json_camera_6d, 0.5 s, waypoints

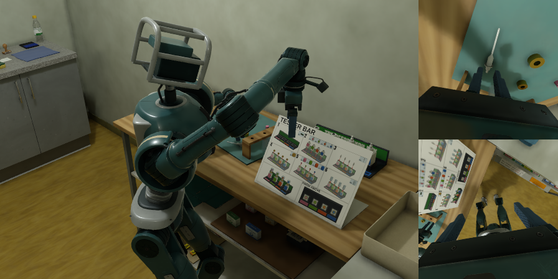R 252 -47 1316, 4 87 50, -13 50 -86, 110. L 146 -12 2030, 26 91 33, 60 -41 68, 25. Base. Camera 1073, -4 -86 -50
{"right": {"position": [0.252, -0.047, 1.316], "rotation": [0.991, 0.030, -0.134, -0.131, 0.501, -0.856], "gripper": 0.110}, "left": {"position": [0.146, -0.012, 2.030], "rotation": [-0.758, -0.021, 0.652, 0.600, -0.415, 0.684], "gripper": 0.025}, "base": [0.000, 0.000, 0.000]}

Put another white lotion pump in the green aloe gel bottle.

{"right": {"position": [0.252, -0.048, 1.316], "rotation": [0.991, 0.030, -0.134, -0.131, 0.501, -0.855], "gripper": 0.110}, "left": {"position": [0.157, -0.010, 2.022], "rotation": [-0.790, -0.170, 0.589, 0.599, -0.417, 0.684], "gripper": 0.025}, "base": [0.000, 0.000, 0.000]}
